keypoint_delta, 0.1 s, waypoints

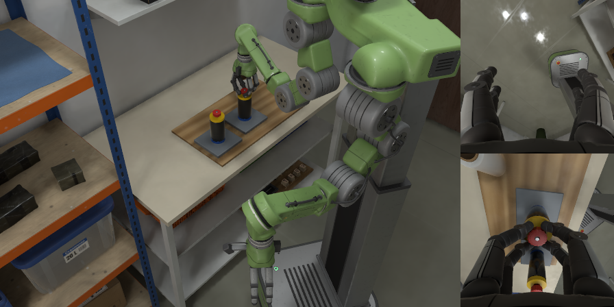R 37 1148 1549, -1 100 0, 80 1 -60, 11, tips 18 -13 147, 18 14 146, -18 14 147, -18 -13 147. L 56 1088 675, 0 100 0, -4 0 100, 126, tips 18 74 147, 18 -74 147, -18 -74 147, -18 74 147. Base. Camera 1313, -1 69 72, 100 2 0

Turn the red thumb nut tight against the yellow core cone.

R499500500516501500486500501t500506497i500492496m500489495r500509496 L500500498499499502501502503 B500500501
